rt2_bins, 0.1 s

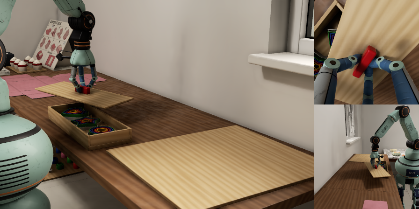R 203 -408 948, 1 2 -100, 31 -95 -1, 11, tips 0 -20 146, 6 8 142, -5 9 142. Base. Camera -1316 234 1325, 81 -52 -26, -54 -84 0

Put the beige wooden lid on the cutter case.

0 109 134 128 128 128 111 255 128 128 128 128 128 128 128 128 128 128 128 128
